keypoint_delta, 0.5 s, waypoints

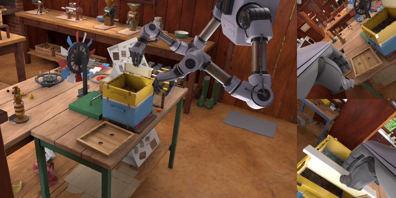R -19 610 1656, -3 100 -7, -46 -7 -89, 12, tips 14 35 124, 22 62 125, 5 61 125, -12 42 56, -28 40 51. L 109 553 1156, -9 100 5, 89 10 -44, 23, tips 15 -28 125, 22 -66 125, 5 -65 125, -11 -40 66, -27 -38 60. Base. Camera 962, 4 46 89, 100 -8 0

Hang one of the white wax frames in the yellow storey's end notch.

R501528504493499487504500507t504530486i499485494m500484492r500499500l500500500 L500500500501500500501501500t500500500i500500500m500500500r500500500l500500500 B500500500
